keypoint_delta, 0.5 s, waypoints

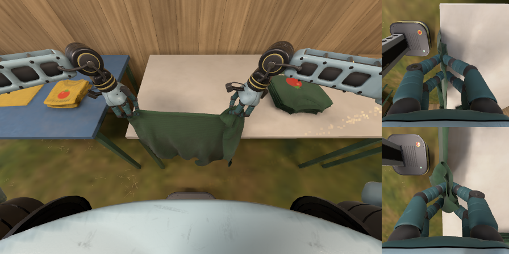R 179 402 320, -17 98 0, 0 0 100, 0, tips 19 0 130, 19 11 132, -19 8 132, -19 -8 132. L -232 403 318, 17 98 0, 0 0 100, 0, tips 19 0 129, 19 -12 133, -19 -7 132, -19 5 131. Base. Head 0 58. Camera 575, 0 85 53, 100 0 0

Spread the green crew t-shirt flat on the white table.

R500541574501500498501500507t500528480i500455464m500457463r500543463 L500541575500500501500501501t499473481i500547462m500542463r500460465 B500500500 E500500
